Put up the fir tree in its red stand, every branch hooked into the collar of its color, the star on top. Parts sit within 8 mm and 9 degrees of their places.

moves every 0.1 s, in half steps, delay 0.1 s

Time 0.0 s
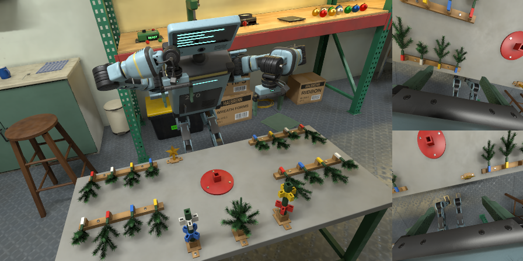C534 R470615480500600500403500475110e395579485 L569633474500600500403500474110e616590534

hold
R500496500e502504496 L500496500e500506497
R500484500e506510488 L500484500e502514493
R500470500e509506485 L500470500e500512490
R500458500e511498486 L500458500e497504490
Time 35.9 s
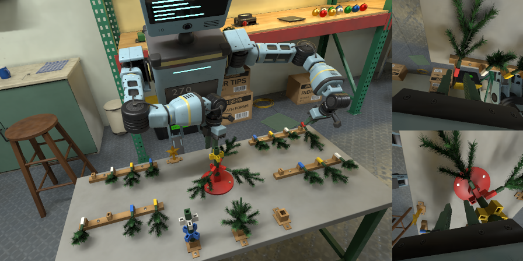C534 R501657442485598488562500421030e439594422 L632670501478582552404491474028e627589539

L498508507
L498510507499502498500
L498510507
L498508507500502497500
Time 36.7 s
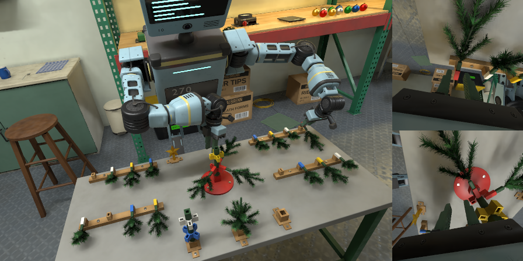C534 R501657442485598488562500421030e439594422 L631673504482583553403494476028e627589540

L498510504
L499508506
L498508507
L498510507
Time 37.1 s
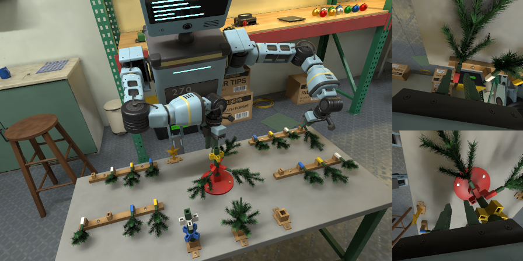C534 R501657442485598488562500421030e439594422 L630676505482583553403494477028e627589540

L498510504
hold
hold
L500500500500500500472
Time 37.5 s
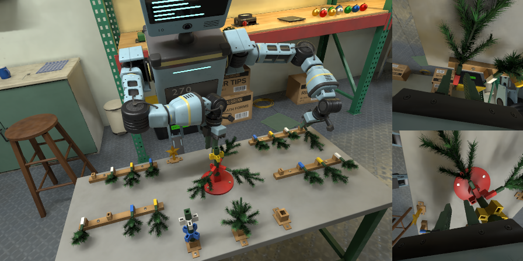C534 R501657442485598488562500421030e439594422 L630677506482583553403494477028e627589540

hold
hold
hold
hold
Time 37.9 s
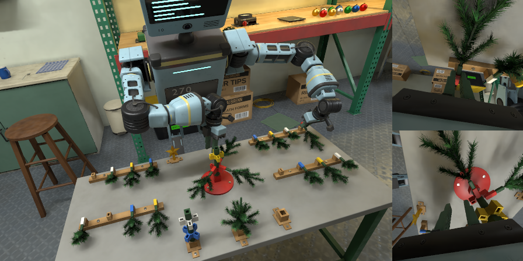C534 R501657442485598488562500421030e439594422 L630677506482583553403494477011e627589540

R490500500500506500500 L500494500
R476502502500514500500 L500486500
R456508490498530501500 L500472500
R436512472498548501500 L500460500
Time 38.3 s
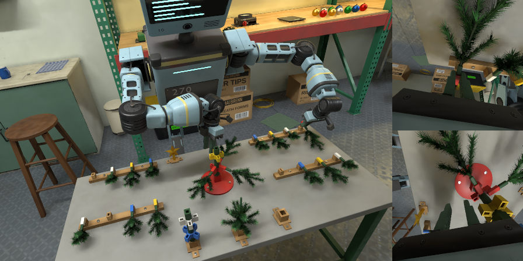C534 R498657442484598489555500417030e436595422 L630675506482583553403494477011e627589540

R428514456500558503500 L497446490
R427514446500562503500 L487432475
R430512436500562503500 L473424457497514500500
R433512431501562502500 L457422447496532498500
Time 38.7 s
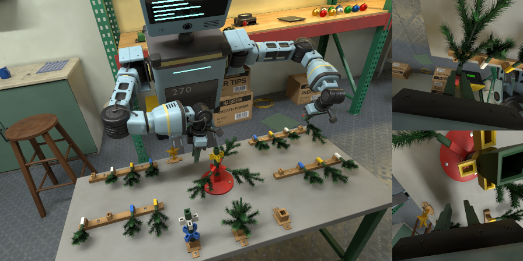C534 R482660432479598497513499401030e421597421 L628662502483583553403494478011e627586543

R433512431501562502500e431498507 L440428443493544498500
R436512431500562503500e439494508 L427438446492548499500
R437510430500562503500 L415450453492548499500
R437510433500562503500 L407460459492548499500
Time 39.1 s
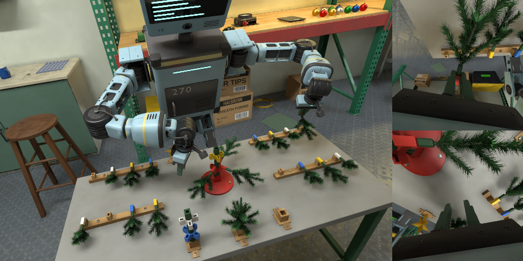C534 R467663417479597507466500406030e405597423 L614647490502586550401495512011e627586538

R437512433500562503500 L402466462493548501500e501506438
R438512434501562502500 L398472464493548504500e496508426
R441516437501564502500 L395480467493548504500e491512417
R444518440501564502500 L391486470494548505500e484496402
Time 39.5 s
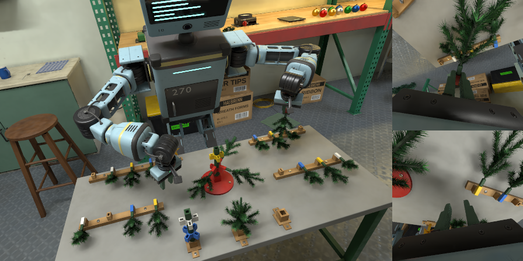C534 R453665403483597518426500433030e395598426 L591640482518589541412496548011e627588525

R452524451501558502500 L388488470494546505500e477472390
R464530465501550502500 L388492470494546505500e465456381
R478530479500538500500 L388498470494546508500e446444377
R491524489500522500500 L388500470494546508500e431450378
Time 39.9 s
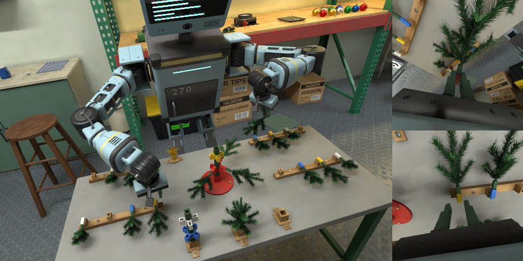C534 R443671393491597524405499469030e391600428 L567638476528592528435497576011e621583500

R497514497498510501500 L385504470494548508500e422462383
R500506500 L385508467495548509500e409468391
L387512463498548510500e403484403
L389514462498548510500e405504418
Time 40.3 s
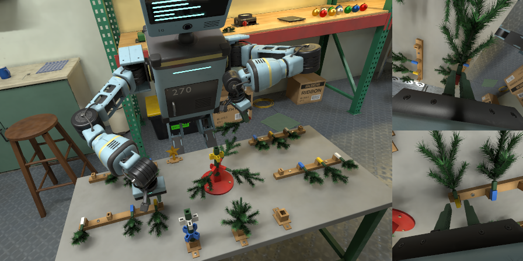C534 R442674392493597524403499477030e390602428 L542639469531594513467498595011e603574474

L391518458498548510500e405514431
L392522454498550510500e409516442
L397528447499550511500e416520455
L402532440499552511500e425522465
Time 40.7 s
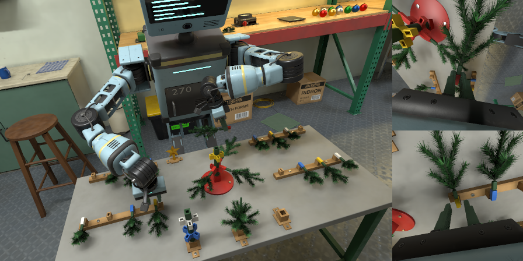C534 R442674392493597524403499476030e390602428 L518643460527596500505498600011e581575458

L413536431499552511500
L426538421500550510500
L447542419502542509500e466538489
L466540424501530507500e481538495
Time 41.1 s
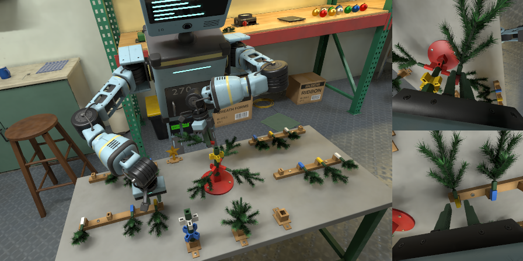C534 R442674393493597524403499476030e390602428 L500651445519598492542499591011e566581452

L484534443499516506500
L497526464500506503500
L502518480
hold
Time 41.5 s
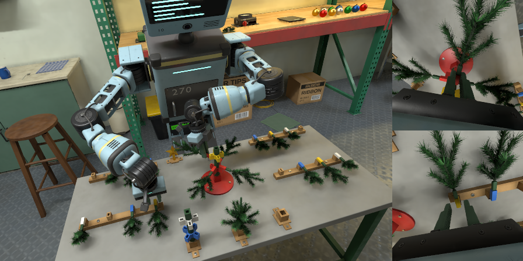C534 R442674392493597524403499476030e390602428 L496658435515598491552500585011e563587452

hold
hold
L502500499
R500504500 L505502496
R500506500 L507504496501500502500
